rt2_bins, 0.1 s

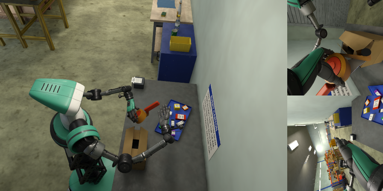R 529 -246 1402, -15 84 52, 68 47 -56, 29, tips 55 104 75, 27 143 97, 4 153 101, -18 145 98, -40 123 85. L 444 -96 1166, 46 -52 -71, 74 67 -1, 96, tips 15 11 123, 21 -109 123, 4 -106 125, -12 -104 123, -27 -95 107. Base. Camera 20 -888 2457, 33 56 -76, 87 -48 3

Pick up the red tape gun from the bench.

0 128 128 128 128 128 128 176 128 128 128 128 128 128 128 128 128 128 128 128 128 128 128 128 128 128 128 128 128 20 128 128 128 128 128 128 128 128 128 128 128 128 128 128 128 126 119 132
